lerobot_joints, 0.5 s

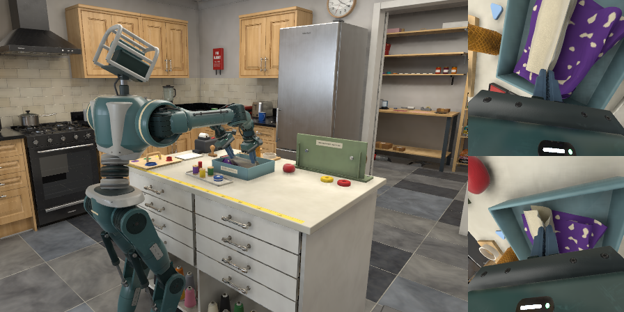R joints 95 23 -114 61 -85 58 128, 652 -181 76, 30 3 -95, -95 -1 -30, 2. L joints 92 3 -111 54 -86 49 -33, 647 -28 78, 38 -24 -89, -92 -10 -37, 3. Torso joints 444. Base. Camera -676 -1271 512, 71 66 -23, 68 -73 0
{"right_j1.pos": 94.8, "right_j2.pos": 23.4, "right_j3.pos": -113.6, "right_j4.pos": 61.4, "right_j5.pos": -85.4, "right_j6.pos": 58.3, "right_j7.pos": 128.1, "right_grip.pos": 2, "left_j1.pos": 91.7, "left_j2.pos": 2.8, "left_j3.pos": -111.2, "left_j4.pos": 53.7, "left_j5.pos": -85.7, "left_j6.pos": 48.8, "left_j7.pos": -33.3, "left_grip.pos": 3, "t1.pos": 443.9, "forward.pos": 0.0, "left.pos": 0.0, "turn_left.pos": 0.0}

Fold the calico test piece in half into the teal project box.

{"right_j1.pos": 95.6, "right_j2.pos": 27.0, "right_j3.pos": -117.5, "right_j4.pos": 71.6, "right_j5.pos": -86.0, "right_j6.pos": 56.9, "right_j7.pos": 134.1, "right_grip.pos": 27, "left_j1.pos": 92.4, "left_j2.pos": 4.5, "left_j3.pos": -114.5, "left_j4.pos": 62.3, "left_j5.pos": -86.0, "left_j6.pos": 50.5, "left_j7.pos": -28.1, "left_grip.pos": 27, "t1.pos": 445.1, "forward.pos": 0.0, "left.pos": 0.0, "turn_left.pos": 0.0}
